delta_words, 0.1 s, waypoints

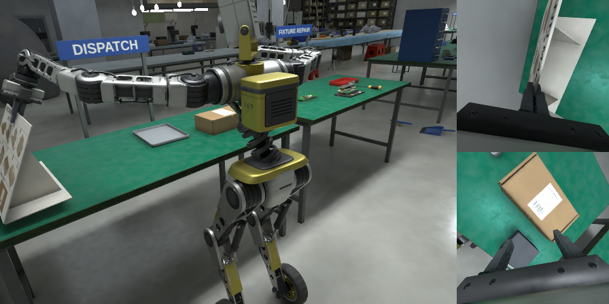R 50 331 1557, -23 94 25, -18 -30 94, 80. L -729 274 973, -35 88 -32, 65 48 59, 3. Base. Camera 552, -2 40 92, 100 4 0

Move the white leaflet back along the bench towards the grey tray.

R down 1 L right 36 up 1 away 28 tipnear 1 ccw 6 tipleft 1 open 1 B500500500
